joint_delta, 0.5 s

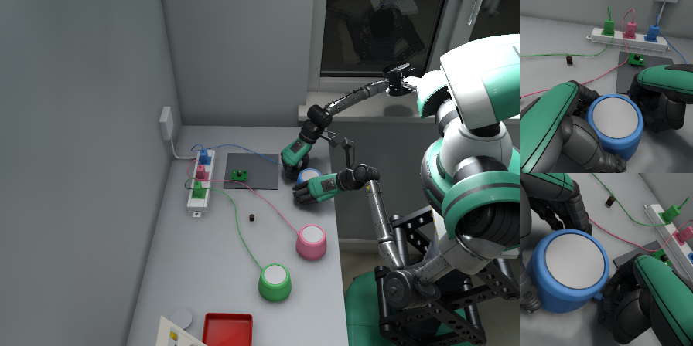R joints 39 63 -48 114 64 -56 7, 456 -196 860, -8 0 -100, 80 60 -7, 0, tips 16 39 106, 19 52 109, 7 43 68, -10 41 61, -22 40 55. L joints 28 8 -66 112 -18 -83 110, 414 -137 886, 29 -58 -76, -89 -46 2, 80, tips 12 2 124, 20 -95 127, 3 -92 125, -12 -93 122, -28 -95 107. Torso joints 271. Base. Camera 455 886 1962, 8 -70 -71, -99 -10 -1

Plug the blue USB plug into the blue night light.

R506494502476529501467501t504517489i504483486m500501499r500501499l501501499 L495504492490487513506485t507445491i501522502m502514499r500500500l500500500 B500500500
